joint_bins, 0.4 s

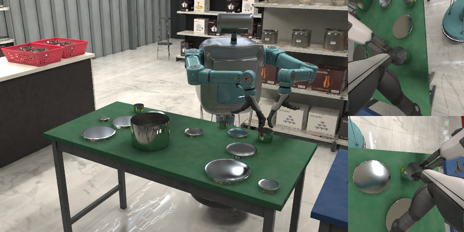R joints 96 14 -82 73 78 -84 -32, 580 -69 109, 15 -50 -85, 9 87 -49, 96, tips 15 -37 106, 21 130 107, 4 130 108. L joints 91 25 -75 81 76 -87 -37, 580 142 108, 15 50 -85, -9 87 49, 96, tips 15 37 106, 21 -130 107, 4 -130 109. Torso joints 234. Base. Camera 2223 -665 803, -92 13 -36, 14 99 -1

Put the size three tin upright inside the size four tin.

120 129 118 128 124 142 129 255 128 128 128 128 128 128 128 128 128 116 129 124 129 119 141 126 255 128 128 128 128 128 128 128 128 128 128 128 128 128
